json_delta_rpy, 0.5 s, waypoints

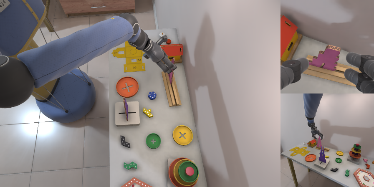R 919 -27 199, 55 22 -81, 53 -83 14, 61, tips 0 -43 176, 15 41 178, -15 41 178. Base. Camera 930 -605 1038, -11 40 -91, 97 24 -2

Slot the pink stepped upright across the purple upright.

{"arm": {"position": {"x": 24.7, "y": 11.0, "z": -38.3}, "rotation": {"roll": 0.0, "pitch": -0.1, "yaw": 0.0}, "grip": 0.38, "thumb": {"thumb_x": 0.0, "thumb_y": 2.1, "thumb_z": 0.1}, "index": {"index_x": 0.0, "index_y": -2.2, "index_z": 0.1}, "middle": {"middle_x": 0.0, "middle_y": -1.5, "middle_z": 0.0}}, "base": {"forward": -0.1, "left": 0.5, "turn_left": 0.0}}
